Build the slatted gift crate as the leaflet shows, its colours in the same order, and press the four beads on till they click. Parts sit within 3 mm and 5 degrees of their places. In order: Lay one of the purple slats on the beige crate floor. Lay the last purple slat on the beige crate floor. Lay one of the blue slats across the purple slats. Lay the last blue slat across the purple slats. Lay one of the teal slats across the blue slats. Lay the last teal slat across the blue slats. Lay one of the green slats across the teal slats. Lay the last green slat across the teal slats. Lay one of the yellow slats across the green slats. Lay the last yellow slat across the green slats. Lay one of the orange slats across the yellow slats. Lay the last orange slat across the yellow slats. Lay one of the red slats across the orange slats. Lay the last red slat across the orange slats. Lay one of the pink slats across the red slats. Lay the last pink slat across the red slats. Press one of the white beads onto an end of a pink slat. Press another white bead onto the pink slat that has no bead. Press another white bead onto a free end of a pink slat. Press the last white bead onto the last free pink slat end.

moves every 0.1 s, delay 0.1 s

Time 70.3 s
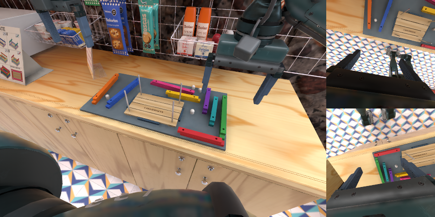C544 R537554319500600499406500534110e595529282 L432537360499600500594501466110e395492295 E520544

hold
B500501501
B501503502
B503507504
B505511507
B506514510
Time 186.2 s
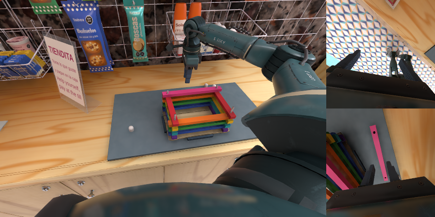C546 R524593390499600500497500600034e578544337 L355536255500600499583501555110e386491188 E466546

R491542499
R492545499
R495534500
R498517500500501500466
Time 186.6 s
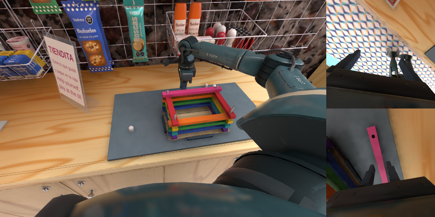C546 R521611389500600499497501600034e575549337 L355536255500600499583501555110e386491188 E466546

R499506500
hold
hold
R500498499
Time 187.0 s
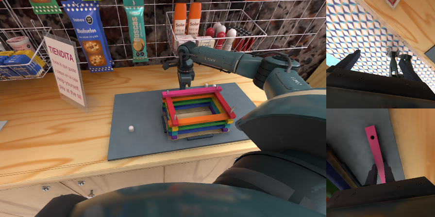C546 R521614389500600499498500600019e575551337 L355536255500600499583501555110e386491188 E466546

R501490496
R501478491500499500500
R501461482500498500500
R502447475
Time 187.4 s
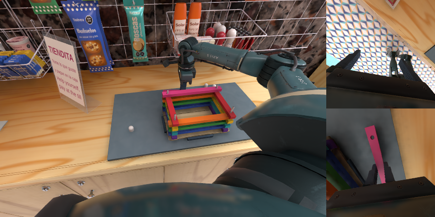C546 R521607386500600500497500600019e577549336 L355536255500600499583501555110e386491187 E466546

R502439471500498500500
R503438469
R503448463499498499500
R503462455499497499500
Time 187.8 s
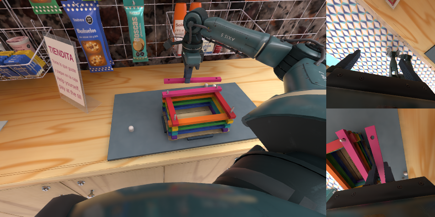C546 R522581374499600501494499600019e584542334 L355536255500600499583501555110e386491188 E466546

R504482445499496500500
R505499436499496500500
R505508432499496500500
R505509436499496500500
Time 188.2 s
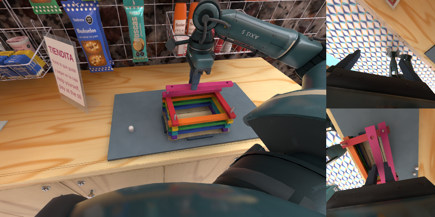C546 R524575349500600501488499599019e592539327 L355536255500600499583501555110e386491188 E466546

R504508451499496500500
R502505468
R501503484
hold
